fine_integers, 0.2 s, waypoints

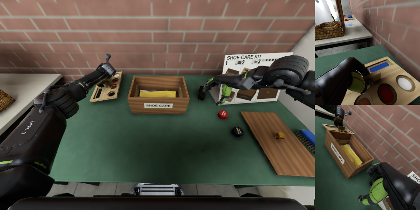R 441 -244 201, 7 12 -99, 90 42 11, 70, tips 15 4 124, 21 89 126, 4 89 125, -13 90 122, -28 92 108. L 733 376 66, 53 1 -85, 1 -100 -1, 7, tips 16 -36 124, 18 -59 125, 5 -57 126, -13 -56 121, -28 -56 109. Base. Head 0 49. Camera 102 0 530, 66 0 -75, 0 -100 0
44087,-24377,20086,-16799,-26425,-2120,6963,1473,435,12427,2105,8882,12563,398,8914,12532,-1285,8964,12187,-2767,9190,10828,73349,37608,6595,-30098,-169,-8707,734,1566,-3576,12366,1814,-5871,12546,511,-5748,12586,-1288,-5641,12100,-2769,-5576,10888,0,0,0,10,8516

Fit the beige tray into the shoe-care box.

44027,-24369,20109,-16796,-26428,-2130,6995,1477,471,12425,2101,8911,12561,402,8935,12533,-1281,8985,12186,-2754,9188,10832,72873,37476,7979,-30031,84,-8599,0,1815,-7087,10482,1971,-3519,11453,472,-4624,11940,-1197,-5330,11985,-2683,-5405,10894,-6,1,0,14,8516
